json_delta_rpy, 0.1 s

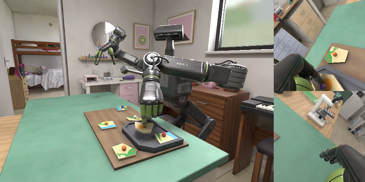R 418 -157 1054, 0 0 -100, 100 0 0, 96, tips 15 -12 123, 21 106 124, 4 106 125, -13 107 122, -28 104 102. L 494 402 872, 1 -1 -100, -59 -80 0, 2, tips 15 -34 124, 16 -58 125, 7 -44 66, -10 -41 59, -22 -41 53. Camera 777 807 1083, -51 -83 -20, -85 52 1

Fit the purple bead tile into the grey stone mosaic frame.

{"left": {"position": {"x": 2.7, "y": 10.8, "z": -2.8}, "rotation": {"roll": -0.1, "pitch": 0.1, "yaw": 6.6}, "grip": 0.00}}
